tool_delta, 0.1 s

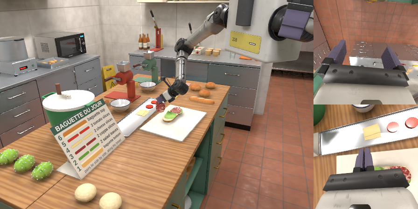R 10 590 1375, -70 61 37, 46 0 89, 2. L 285 68 522, -16 99 4, 53 5 85, 94. Base. Camera 732, 0 41 91, 100 1 0

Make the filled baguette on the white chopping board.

R478533470496499502498 L500500500
